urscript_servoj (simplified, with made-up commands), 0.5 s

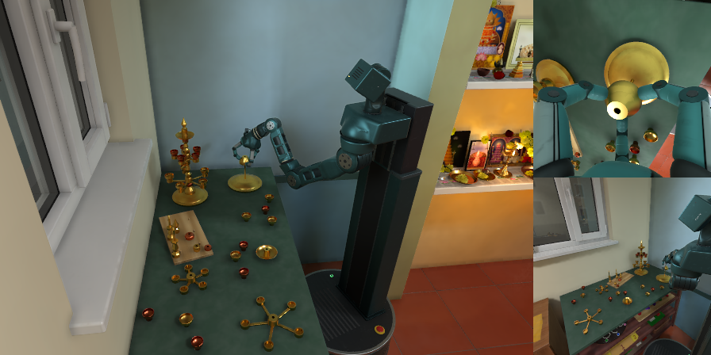R joints 75 45 99 30 -95 162, 298 -510 129, 23 -14 -96, -74 62 -27, 47, tips 0 -31 138, 28 16 138, -28 16 138. Torso joints 480. Base. Camera 980 967 1019, -41 -75 -51, -89 46 3
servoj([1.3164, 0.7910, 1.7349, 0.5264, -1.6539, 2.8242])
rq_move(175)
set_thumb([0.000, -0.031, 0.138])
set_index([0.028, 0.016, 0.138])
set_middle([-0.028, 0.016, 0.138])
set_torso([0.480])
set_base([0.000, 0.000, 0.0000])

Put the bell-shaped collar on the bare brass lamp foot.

servoj([1.3169, 0.7017, 1.7191, 0.5248, -1.5626, 2.7709])
rq_move(201)
set_thumb([0.000, -0.012, 0.126])
set_index([0.001, 0.001, 0.119])
set_middle([-0.001, 0.001, 0.119])
set_base([0.000, 0.000, 0.0004])
